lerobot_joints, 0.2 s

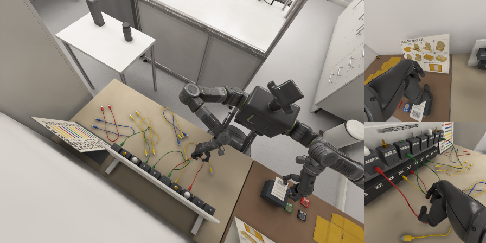R joints 126 46 -108 125 -114 95 -23, 509 -204 110, 43 24 -87, 36 -93 -8, 13, tips 18 27 106, 17 66 108, 6 44 74, -10 41 66, -22 39 59. L joints 141 45 -85 109 -91 104 -79, 468 178 320, 16 -23 -96, -82 -57 0, 12, tips 17 -28 106, 17 -66 108, 7 -43 74, -10 -40 66, -22 -39 59. Torso joints 175. Base. Camera 812 -245 1105, -42 -16 -89, -53 85 9
{"right_j1.pos": 125.6, "right_j2.pos": 45.5, "right_j3.pos": -107.8, "right_j4.pos": 125.3, "right_j5.pos": -114.3, "right_j6.pos": 95.4, "right_j7.pos": -22.9, "right_grip.pos": 13, "right_thumb_x.pos": 17.7, "right_thumb_y.pos": 27.5, "right_thumb_z.pos": 106.1, "right_index_x.pos": 17.3, "right_index_y.pos": 66.3, "right_index_z.pos": 107.7, "right_middle_x.pos": 6.4, "right_middle_y.pos": 43.9, "right_middle_z.pos": 74.3, "right_ring_x.pos": -10.3, "right_ring_y.pos": 40.6, "right_ring_z.pos": 66.1, "right_little_x.pos": -21.7, "right_little_y.pos": 38.9, "right_little_z.pos": 59.4, "left_j1.pos": 140.6, "left_j2.pos": 44.6, "left_j3.pos": -84.8, "left_j4.pos": 109.1, "left_j5.pos": -91.0, "left_j6.pos": 103.8, "left_j7.pos": -78.9, "left_grip.pos": 12, "left_thumb_x.pos": 17.1, "left_thumb_y.pos": -27.8, "left_thumb_z.pos": 106.4, "left_index_x.pos": 17.3, "left_index_y.pos": -66.1, "left_index_z.pos": 107.8, "left_middle_x.pos": 6.6, "left_middle_y.pos": -43.4, "left_middle_z.pos": 73.7, "left_ring_x.pos": -10.0, "left_ring_y.pos": -40.1, "left_ring_z.pos": 65.8, "left_little_x.pos": -21.7, "left_little_y.pos": -39.3, "left_little_z.pos": 59.2, "t1.pos": 175.5, "forward.pos": 0.0, "left.pos": 0.0, "turn_left.pos": 0.0}

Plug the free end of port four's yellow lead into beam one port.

{"right_j1.pos": 125.4, "right_j2.pos": 44.6, "right_j3.pos": -109.9, "right_j4.pos": 133.4, "right_j5.pos": -119.8, "right_j6.pos": 92.7, "right_j7.pos": -21.2, "right_grip.pos": 13, "right_thumb_x.pos": 17.3, "right_thumb_y.pos": 26.7, "right_thumb_z.pos": 106.7, "right_index_x.pos": 17.0, "right_index_y.pos": 66.6, "right_index_z.pos": 107.6, "right_middle_x.pos": 6.4, "right_middle_y.pos": 44.0, "right_middle_z.pos": 74.4, "right_ring_x.pos": -10.3, "right_ring_y.pos": 40.6, "right_ring_z.pos": 66.3, "right_little_x.pos": -21.2, "right_little_y.pos": 39.8, "right_little_z.pos": 58.8, "left_j1.pos": 140.8, "left_j2.pos": 44.6, "left_j3.pos": -84.6, "left_j4.pos": 108.9, "left_j5.pos": -90.9, "left_j6.pos": 103.9, "left_j7.pos": -79.0, "left_grip.pos": 13, "left_thumb_x.pos": 17.1, "left_thumb_y.pos": -27.8, "left_thumb_z.pos": 106.4, "left_index_x.pos": 17.0, "left_index_y.pos": -65.9, "left_index_z.pos": 107.7, "left_middle_x.pos": 6.6, "left_middle_y.pos": -43.5, "left_middle_z.pos": 73.9, "left_ring_x.pos": -10.0, "left_ring_y.pos": -40.1, "left_ring_z.pos": 65.6, "left_little_x.pos": -21.5, "left_little_y.pos": -39.3, "left_little_z.pos": 59.2, "t1.pos": 174.3, "forward.pos": 0.2, "left.pos": 0.0, "turn_left.pos": 0.0}
